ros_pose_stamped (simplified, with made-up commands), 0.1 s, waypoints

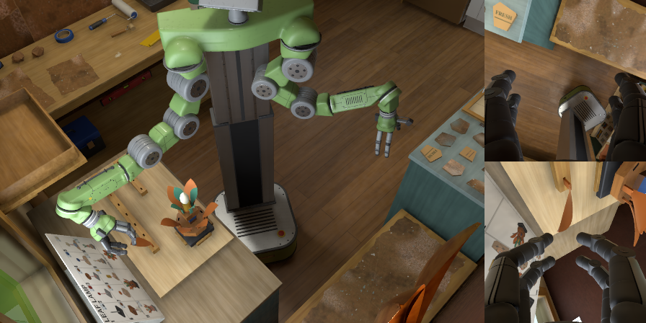R 448 -523 182, 33 55 -77, -33 83 46, 30, tips 19 -23 147, 18 23 147, -18 23 147, -18 -23 147. L 237 532 211, 9 19 -98, 77 -64 -5, 126, tips 18 74 147, 18 -74 147, -18 -74 147, -18 74 147. Base. Camera 1203 -167 1540, -60 7 -80, 19 98 -6
right_pose: {position: {x: 0.4477, y: -0.5229, z: 0.1815}, orientation: {x: -0.116, y: 0.932, z: 0.271, w: 0.210}}
right_gripper: {position: 0.0300}
right_thumb: {thumb_x: 0.0185, thumb_y: -0.0231, thumb_z: 0.1470}
right_index: {index_x: 0.0184, index_y: 0.0229, index_z: 0.1467}
right_middle: {middle_x: -0.0184, middle_y: 0.0231, middle_z: 0.1465}
right_ring: {ring_x: -0.0184, ring_y: -0.0229, ring_z: 0.1467}
left_pose: {position: {x: 0.2365, y: 0.5322, z: 0.2106}, orientation: {x: -0.902, y: -0.419, z: -0.079, w: 0.066}}
left_gripper: {position: 0.1261}
left_thumb: {thumb_x: 0.0184, thumb_y: 0.0740, thumb_z: 0.1466}
left_index: {index_x: 0.0184, index_y: -0.0741, index_z: 0.1465}
left_middle: {middle_x: -0.0184, middle_y: -0.0741, middle_z: 0.1465}
left_ring: {ring_x: -0.0184, ring_y: 0.0741, ring_z: 0.1465}
base: {forward: 0.0000, left: 0.0000, turn_left: 0.000}

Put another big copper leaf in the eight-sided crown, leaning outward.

right_pose: {position: {x: 0.4397, y: -0.5234, z: 0.1703}, orientation: {x: -0.119, y: 0.922, z: 0.300, w: 0.214}}
right_gripper: {position: 0.0301}
right_thumb: {thumb_x: 0.0185, thumb_y: -0.0232, thumb_z: 0.1470}
right_index: {index_x: 0.0184, index_y: 0.0229, index_z: 0.1466}
right_middle: {middle_x: -0.0184, middle_y: 0.0232, middle_z: 0.1465}
right_ring: {ring_x: -0.0184, ring_y: -0.0230, ring_z: 0.1466}
left_pose: {position: {x: 0.2363, y: 0.5326, z: 0.2101}, orientation: {x: -0.902, y: -0.419, z: -0.078, w: 0.066}}
base: {forward: 0.0000, left: -0.0001, turn_left: 0.001}
